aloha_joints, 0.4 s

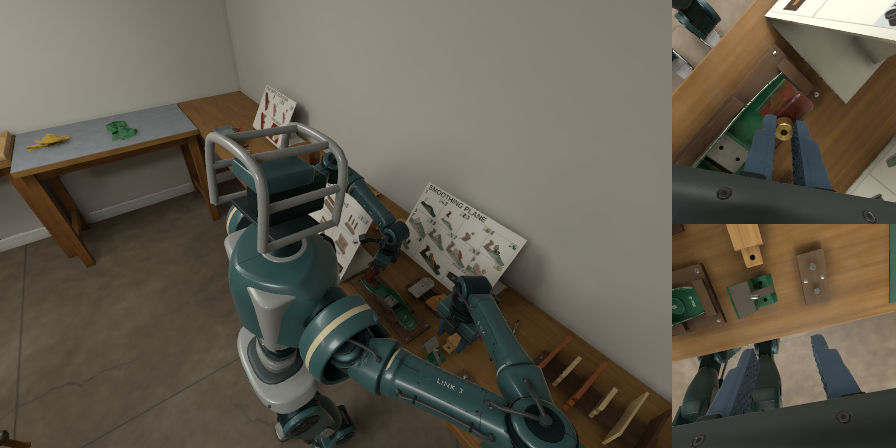R joints 113 68 -115 128 -84 82 -123, 350 -268 1043, -1 0 -100, 0 -100 0, 50. L joints 98 17 -110 105 -88 89 -152, 390 83 985, -1 30 -95, 85 51 15, 16. Torso joints 469. Base. Camera -153 -482 1826, 42 64 -65, 84 -55 0
[1.708, 0.298, -1.917, 1.824, -1.530, 1.552, -2.650, 0.14, 1.980, 1.182, -2.008, 2.228, -1.474, 1.437, -2.141, 0.45, 0.469, 0.000, 0.000, 0.000]

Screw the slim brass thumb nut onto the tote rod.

[1.702, 0.301, -1.915, 1.825, -1.538, 1.555, -2.845, 0.08, 1.980, 1.181, -2.008, 2.228, -1.474, 1.437, -2.140, 0.45, 0.469, 0.000, 0.000, 0.000]
